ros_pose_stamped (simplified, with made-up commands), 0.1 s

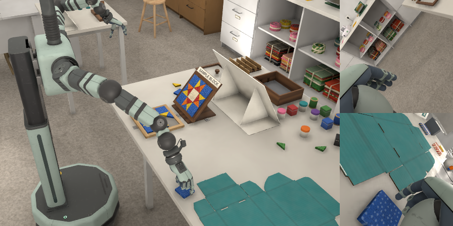R 411 -750 876, 0 1 -100, 32 -95 -1, 46, tips 12 -1 105, 12 79 105, 5 36 62, -8 34 55. L 441 398 1051, -1 1 -100, -99 -17 1, 81, tips 13 10 103, 18 -89 104, 3 -89 105, -11 -90 102. Base. Camera 3 -1663 1929, 29 77 -57, 94 -35 0
right_pose: {position: {x: 0.4106, y: -0.7497, z: 0.8757}, orientation: {x: -0.987, y: -0.160, z: -0.001, w: 0.004}}
right_gripper: {position: 0.0464}
right_thumb: {thumb_x: 0.0125, thumb_y: -0.0015, thumb_z: 0.1047}
right_index: {index_x: 0.0122, index_y: 0.0786, index_z: 0.1053}
right_middle: {middle_x: 0.0055, middle_y: 0.0365, middle_z: 0.0623}
right_ring: {ring_x: -0.0083, ring_y: 0.0338, ring_z: 0.0550}
left_pose: {position: {x: 0.4412, y: 0.3980, z: 1.0509}, orientation: {x: 0.765, y: -0.644, z: -0.006, w: 0.001}}
left_gripper: {position: 0.0806}
left_thumb: {thumb_x: 0.0126, thumb_y: 0.0103, thumb_z: 0.1033}
left_index: {index_x: 0.0177, index_y: -0.0890, index_z: 0.1043}
left_middle: {middle_x: 0.0034, middle_y: -0.0895, middle_z: 0.1053}
left_ring: {ring_x: -0.0106, ring_y: -0.0901, ring_z: 0.1021}
base: {forward: 0.0000, left: 0.0000, turn_left: 0.000}

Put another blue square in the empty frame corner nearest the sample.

right_pose: {position: {x: 0.4109, y: -0.7502, z: 0.8629}, orientation: {x: -0.987, y: -0.160, z: -0.002, w: 0.004}}
right_gripper: {position: 0.0349}
right_thumb: {thumb_x: 0.0124, thumb_y: 0.0077, thumb_z: 0.1047}
right_index: {index_x: 0.0122, index_y: 0.0720, index_z: 0.1053}
right_middle: {middle_x: 0.0055, middle_y: 0.0366, middle_z: 0.0615}
right_ring: {ring_x: -0.0083, ring_y: 0.0343, ring_z: 0.0546}
left_pose: {position: {x: 0.4406, y: 0.3981, z: 1.0511}, orientation: {x: 0.765, y: -0.644, z: -0.005, w: 0.002}}
